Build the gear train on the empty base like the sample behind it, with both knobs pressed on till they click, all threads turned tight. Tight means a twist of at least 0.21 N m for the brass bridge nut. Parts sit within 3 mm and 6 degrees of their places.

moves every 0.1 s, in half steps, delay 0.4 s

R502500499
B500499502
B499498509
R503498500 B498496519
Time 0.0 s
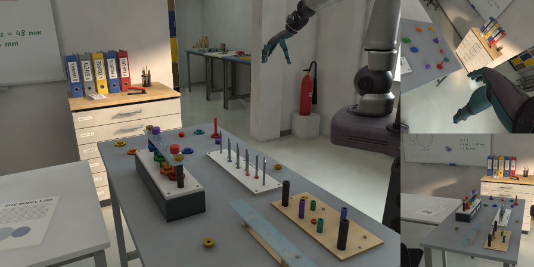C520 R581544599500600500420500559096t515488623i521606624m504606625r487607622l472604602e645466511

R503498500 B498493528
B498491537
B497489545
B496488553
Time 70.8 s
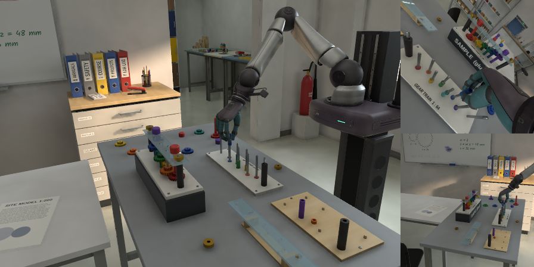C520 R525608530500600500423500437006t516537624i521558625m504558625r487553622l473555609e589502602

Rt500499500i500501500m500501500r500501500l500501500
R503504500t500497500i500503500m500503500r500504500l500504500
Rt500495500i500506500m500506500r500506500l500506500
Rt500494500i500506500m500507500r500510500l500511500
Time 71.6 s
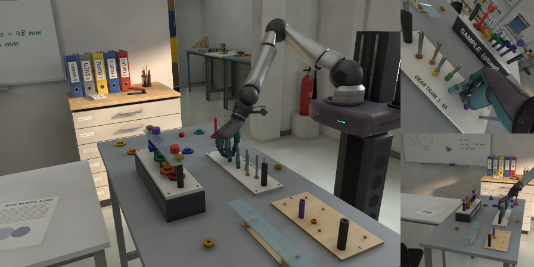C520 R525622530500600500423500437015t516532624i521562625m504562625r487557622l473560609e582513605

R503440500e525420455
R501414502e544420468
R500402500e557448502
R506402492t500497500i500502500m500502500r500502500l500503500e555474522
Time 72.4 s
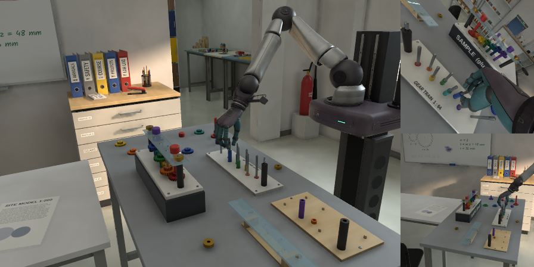C520 R524607530500600500423500437021t515529624i521565625m504565625r487566622l473567609e592499602

R556498383500484500500e467456410
R559504377500484500500e464456397
R561506376500482500500e465464393
R561508376499482498500e463478400
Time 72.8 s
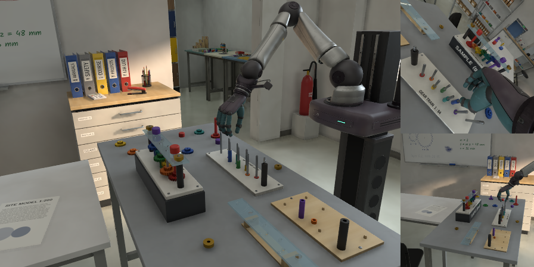C520 R529596521500600500425500434026t515526624i521567625m504567625r487568622l473570609e593494597

R559508377499484498500e458494413
R559508377498484501500e451510423
R559508380498484501500e445522428
R559510380498484501500e444530427
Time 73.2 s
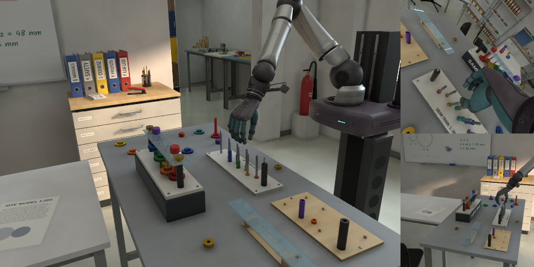C520 R539597499500600501433500426026t515526624i521567625m504567625r487568622l473570609e586487578

R559510380500484500500e444534421
R559512377500484500500e449538415
R559512377500482500500e456540407
R557516382500484500500e462542404
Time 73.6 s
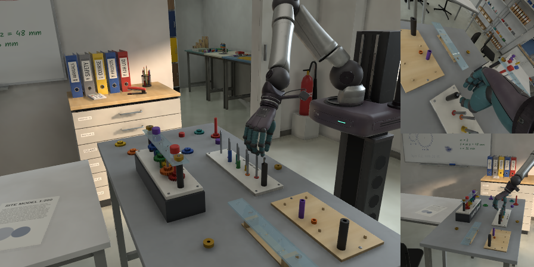C520 R550599477500600500441500419026t515526624i522567625m504567625r487568622l473570609e577490565

R557522387498484501500e466546403
R547532406497488500500
R533542436497490500500
R517538467
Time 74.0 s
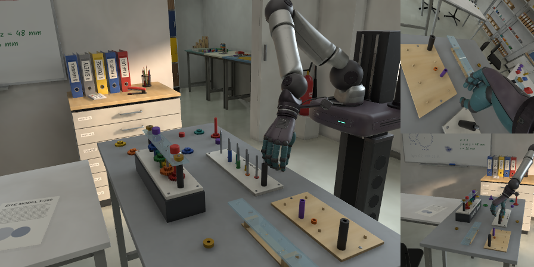C520 R560601455500600501450501414026t515526624i522567625m504567625r487568622l473570609e569497548

hold
R502506499
hold
R501498502
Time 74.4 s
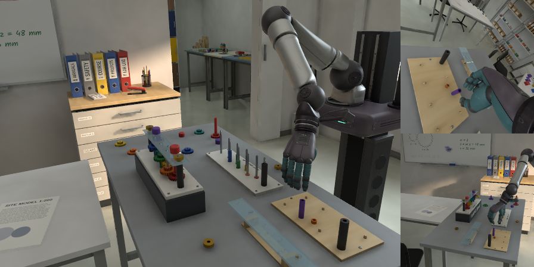C520 R568608439500600500456500410026t515526624i522567625m504567625r487568622l473570609e564505535

hold
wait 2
R500496506
hold
hold
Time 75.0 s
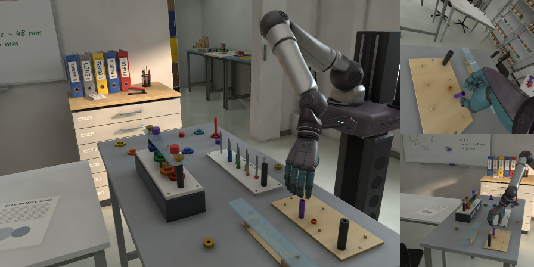C520 R568610438500600500456500410026t515526624i522567625m504567625r487568622l473570609e564506535

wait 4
R496514501
R492530496501500502500
R491544495
R493550498e477546485
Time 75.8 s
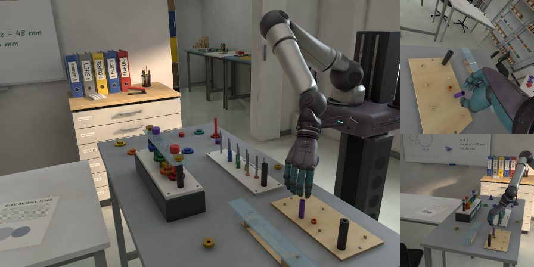C520 R568609438500600500456500410026t515526624i522567625m504567625r487568622l473570609e564506535

R497550500500500500500e477546488
R500544503t500506500i500494500m500495500r500494500l500494500e479542491
R501530502t500511500i500490500l500489500e486528493
Ri499495500m500494500r500494500l500494500e493516498
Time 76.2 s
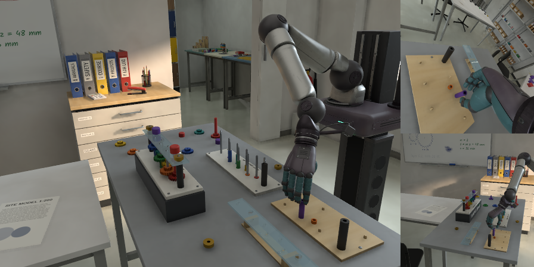C520 R566616437500600500456500410026t515526624i522567625m504567625r487568622l473570609e561511532

R500504503t500504500i499494500m500494500r500494500l500494500
Rt500502500m500494500
Rt501502499i500497499m500499499r500494500l500495500
Rt501508497i500496498
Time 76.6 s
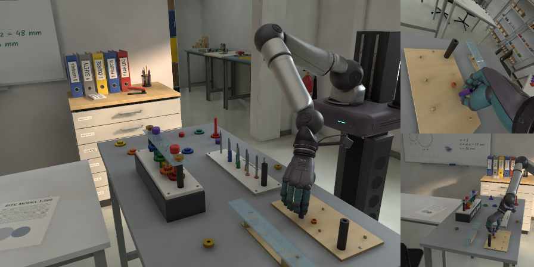C520 R566623437500600501457500410011t515535624i521560626m504562626r487562622l472561610e558517531

Rt501509497
R501496502t500506498i500497499m500499499r500498499l500498500
R501484502t500504499m500497499
R501470502
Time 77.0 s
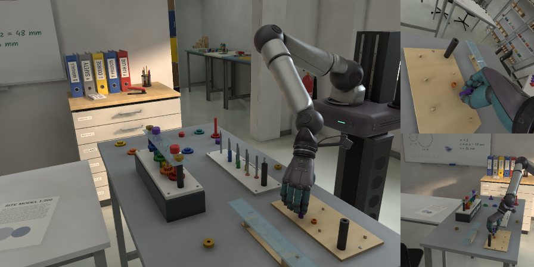C520 R566623437500600500456500410008t515536624i521558625m504560625r487556622l472557610e558517531

R503458503
R503456503
R503468503
hold
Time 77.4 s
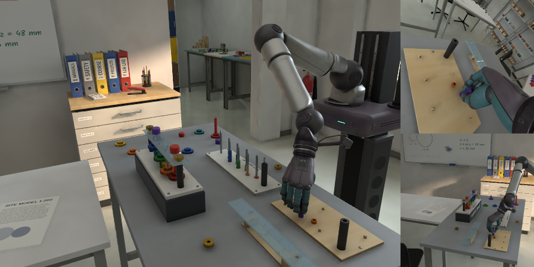C520 R566621437500600500456500410007t515537624i521558625m504560625r487554621l472555610e559515531

hold
hold
B499499500
B495492500
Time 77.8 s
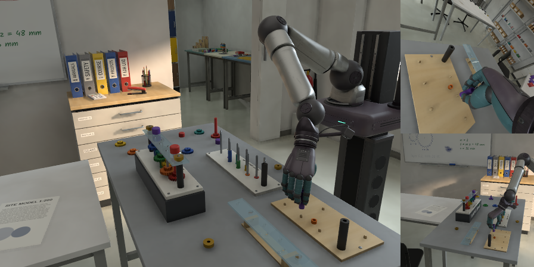C520 R566615437500600500456500410007t515537624i521558625m504560625r487554621l472555610e562510532

B489479500
B482465500
B477456500
R500496506 B476454500
B480460500
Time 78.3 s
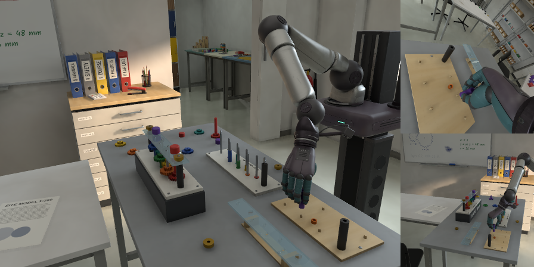C520 R567615439500600501457501410007t515537624i521558625m504560625r487554621l472555610e562510537

B486473500
B494488500
hold
hold
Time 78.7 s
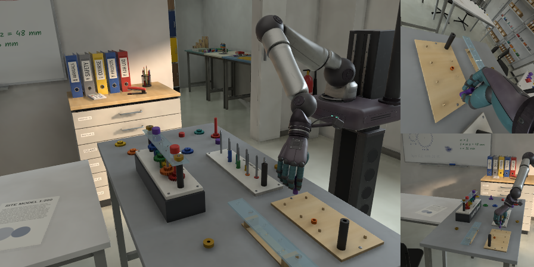C520 R567615461500600500456500410007t515537624i521558625m504560625r487554621l472555610e563510558

hold
hold
hold
hold
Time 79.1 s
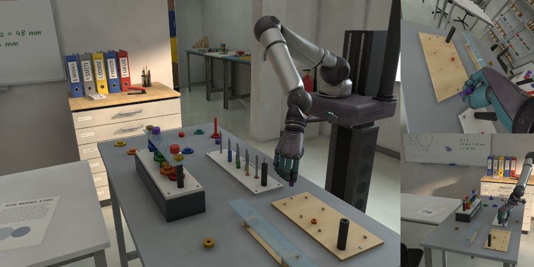C520 R567615466500600500457500410007t515537624i521558625m504560625r487554621l472555610e563510561

hold
R495478512500502500500
R486456527500506500500
R473434552500510500500
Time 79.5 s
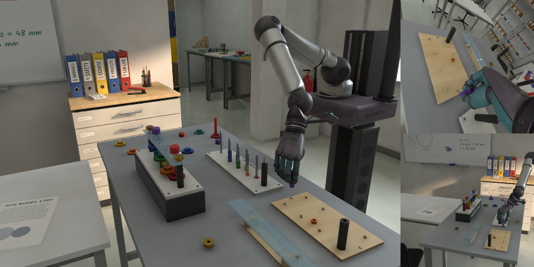C520 R567615466500600500456500410007t515537624i521558625m504560625r487554621l472555610e563510561

R462428573500514500500e536434574
R454426588500516500500e544434586
R449432595500518500500e548440588
R446440597500520500500i500496499e551446585
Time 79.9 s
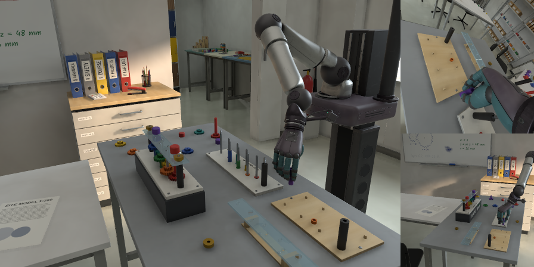C520 R566610468500600501454500411007t515537624i521558625m504560625r487554621l472555610e566504566

R444450599500520500500t501506498
R442464606500520500500t501504499i500497499
R441474607500522500500
R439486611500522500500t500504499
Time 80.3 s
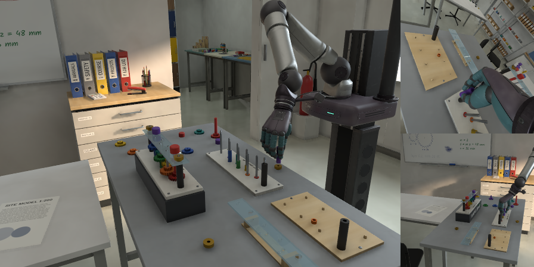C520 R557598483500600500446500416007t515537624i521558625m504560625r487554621l472555610e575492581

R438492610500522500500
R439496611500522500500
R439496611500522500500
R439496611500522500500
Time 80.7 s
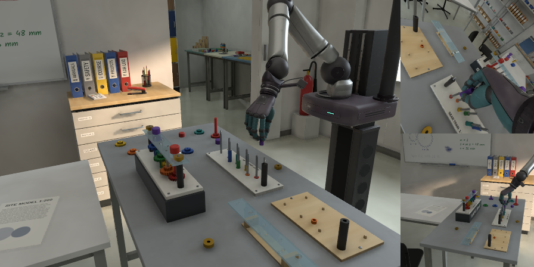C520 R546592502500600500435500424006t515537624i521556625m504560625r487554621l472555610e583487595

R441502607500522500500
R449514595500520500500
R459526576500516500500
R475536547
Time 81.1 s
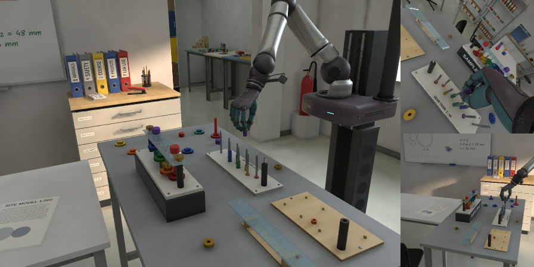C520 R535591522500600500425500434006t515537624i521556625m504560625r487554621l472555610e588486606

R488540523
R498528507
hold
R504502502
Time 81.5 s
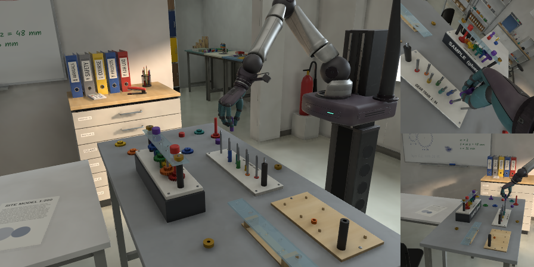C520 R526594538500600499418500443006t515537624i521556625m504560625r487554621l472555610e589489612

hold
hold
R502498499
hold
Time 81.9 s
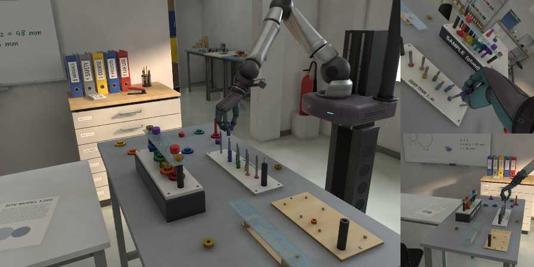C520 R525598539500600500418500443006t515537624i521556625m504560625r487554621l472555610e587490611

hold
hold
hold
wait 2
R502500499
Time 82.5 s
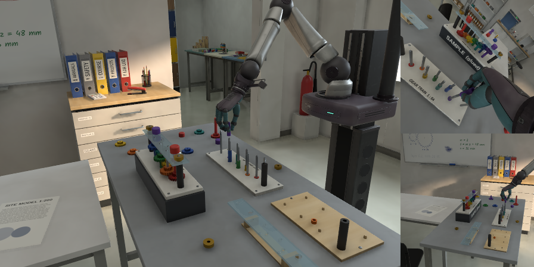C520 R525598539500600500418500443006t515537624i521556625m504560625r487554621l472555610e587489611

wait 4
R503502500
R504504499
R506508498t499504499m501498499
R503510497
R502512499
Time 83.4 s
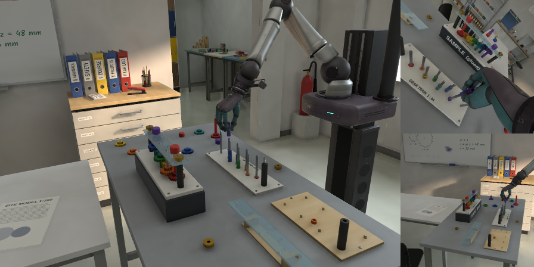C520 R525599539500600500418500443006t515537624i521556625m504560625r487554621l472555610e587490611

R503512500
R504512502
R506508500
R503504500
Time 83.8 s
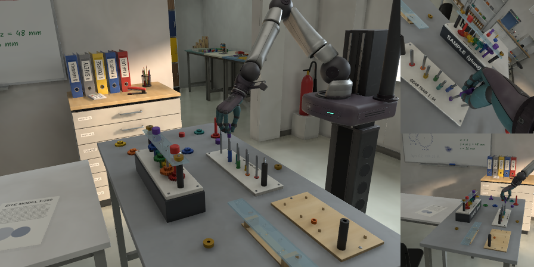C520 R525601539500600500418500443006t515537624i521556625m504560625r487554621l472555610e586490610

hold
hold
hold
R503522500
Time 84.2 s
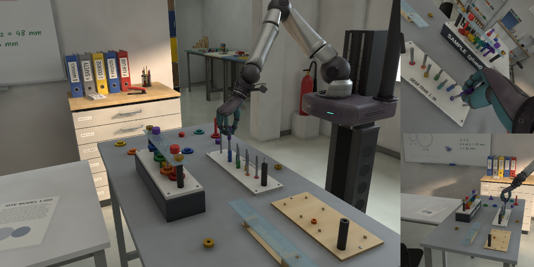C520 R526602539500600500418500443006t515537624i521556625m504560625r487554621l472555610e585491610

R503546500
R503568500
R501574502
R503570500
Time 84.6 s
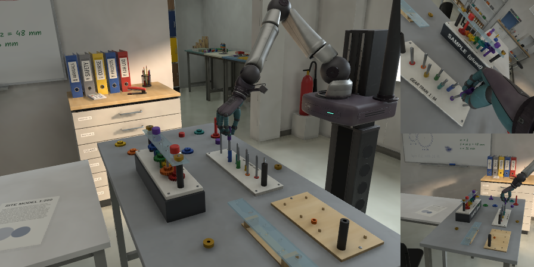C520 R526603539500600500418500443006t515537624i521556625m504560625r487554621l472555610e584492610

R503560500t500503499i499500500
R503540500t500501500i499500500m500499500
R503520500t500499500i500501500m500501500r500501500l500501500
Rt500497500i501503500m500503500r500504500l500504500
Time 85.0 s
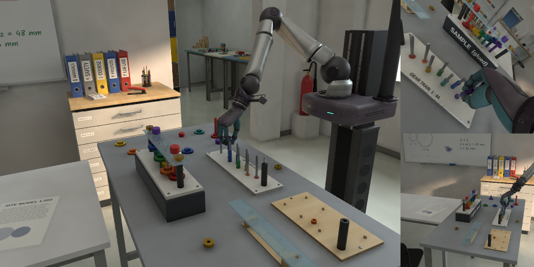C520 R526616539500600500418500443006t514537624i521556625m504560625r487554621l472555610e575504616

Rt500495500i501505500m500505500r500506500l500506500
hold
Rt500496500i500504500m500501500r500508500l500508500
Rt501497500i500503500l500507500
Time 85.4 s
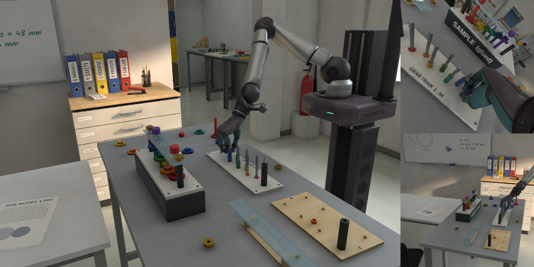C520 R526621539500600500418500443009t514536624i521557625m504562625r487555621l472556610e572511618

R501494502i499503501m500499500
R501472502e515474493
R503442500e532440479
R503410500e558398454
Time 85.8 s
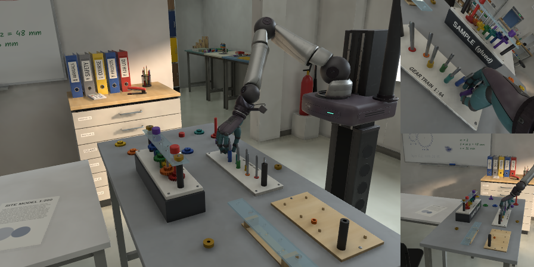C520 R526621539500600500418500443018t514531624i522562625m504565625r487563621l472565610e572511618

R503392497t500497501i500502500m500502500r500502500l500502500e578376432
R507396486e576392431
R514414470t500498500e559424446
R529444442500502500500e530456452
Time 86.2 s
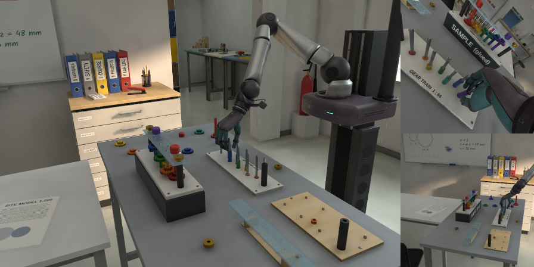C520 R526613539500600500418500443020t515530624i521565626m504565625r487565621l472567610e577501615

R540466414
R552484394
R554494384
R557500382
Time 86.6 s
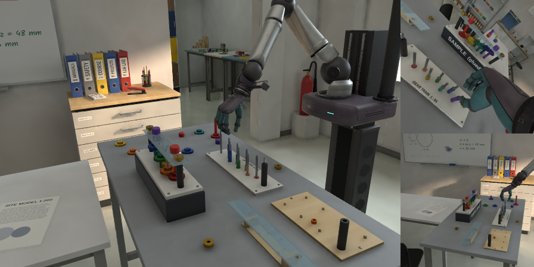C520 R528597534500600500418500443024t515527624i521566626m504566625r487567621l472569610e588485604

R557502382e461516431
R556504383e459522430
R556506383e460526424
R556508383e463530416
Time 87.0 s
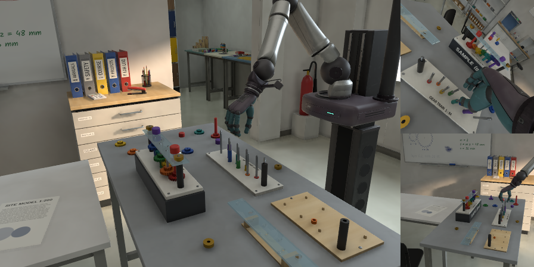C520 R537596514500600500417500444024t515527624i521566626m504566625r487567621l472569610e585484592

R559512383e465534409
R557516384e467540405
R556522386
R554526387
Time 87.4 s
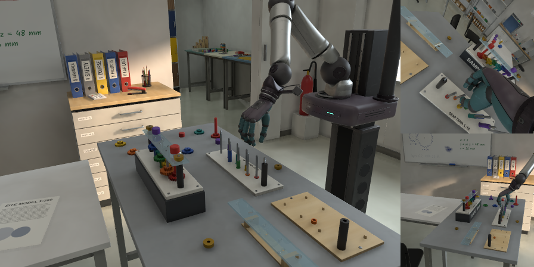C520 R547597493500600500417500444024t515527624i521566626m504566625r487567621l472569610e578489578

R554530387
R554534387
R552536388
R554538390
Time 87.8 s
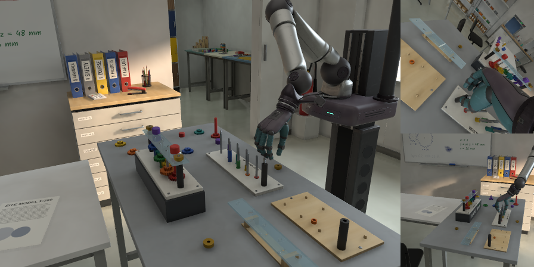C520 R557601471500600500417500444024t515527624i521566626m504566625r487567621l472569610e573496560

R552538391e513568398
R552546394e517576399
R547552403
R536556428
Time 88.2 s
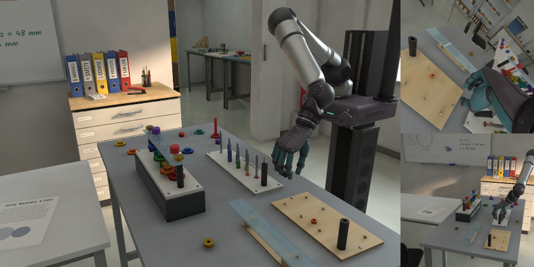C520 R566607451500600500417500444024t515527624i521566626m504566625r487567621l472569610e573506541

R522552455
R510534481
hold
R501502502500500500500
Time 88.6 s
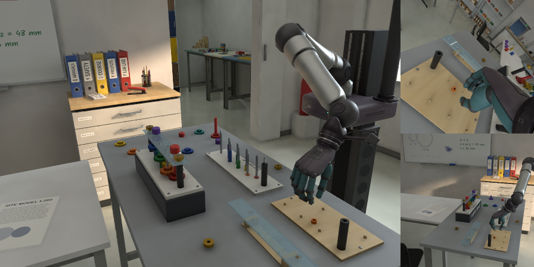C520 R575617433500600501417500444024t515527624i521566626m504566625r487567621l472569610e577519524

hold
hold
hold
hold
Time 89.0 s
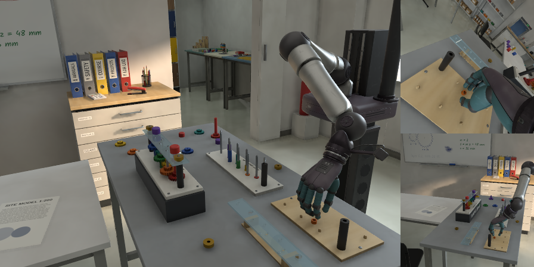C520 R576621430500600500417500444024t515527624i521566626m504566625r487567621l472569610e578523521

hold
hold
hold
R501496504
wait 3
R491510502
R481524503
R480534504
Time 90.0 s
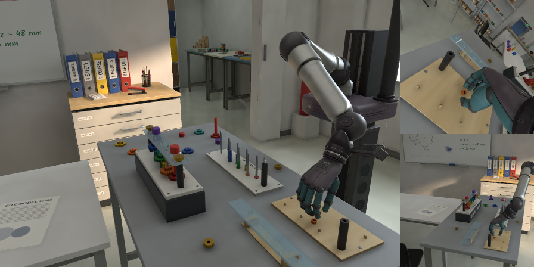C520 R576621430500600501417500444024t515527624i521566626m504566625r487567621l472569610e578523521

R484532503
R494522502
hold
hold
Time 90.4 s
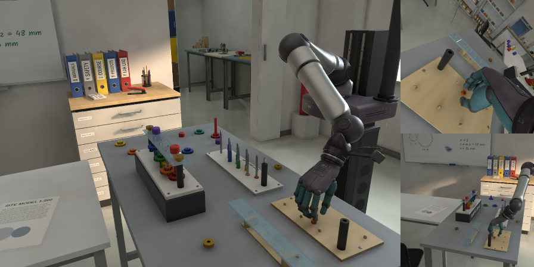C520 R573625430500600501417500444024t515527624i521566626m504566625r487567621l472569610e577525521

hold
Rt500510500i500495500m500495500r500490500l501494500
hold
Rt500504500i500495500m500495500r500496500l500494500
Rt500504500i500493500m500495500r500497500l500494500
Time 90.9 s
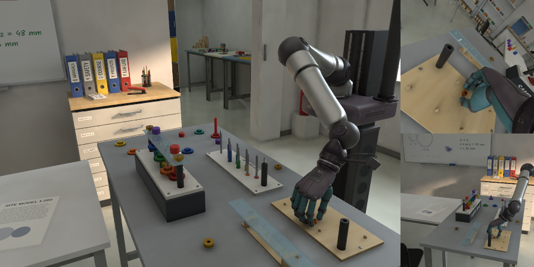C520 R572627430500600500417500444024t515527624i521566625m504566625r487567621l472569610e577527520

R504502505500498500500t500500501i500496500m500497500
Rt500504499i500496499m500499500
Rt501507498i500496498m500499499r500497500l500497500
hold
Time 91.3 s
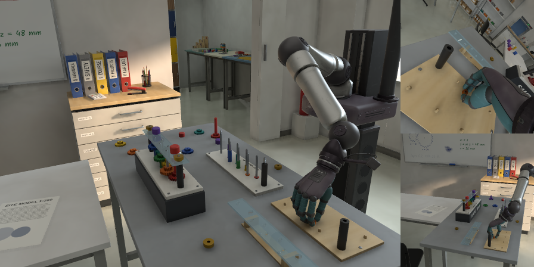C520 R572627430500600500417500444012t515535624i521562626m504561625r487559621l472562610e577527520

Rt501508498i500495499m500497499r500496500l500497500
Rt500507498
hold
hold
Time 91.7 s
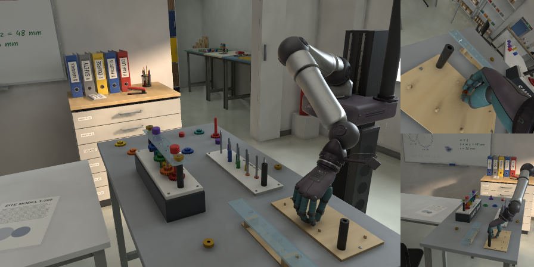C520 R572627430499600500418499443008t515537624i521560625m504560625r487556621l472558610e576527520

R503498503
R501490504
R501470504
R498448510
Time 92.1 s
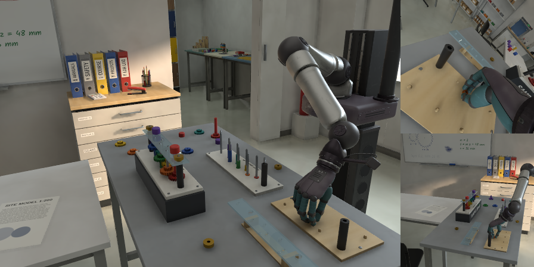C520 R572627430499600500418499443007t515538624i521559626m504559625r487553621l472556610e576527520

R489430527
R480426551
R466432575500498500500
R458442593500496500500
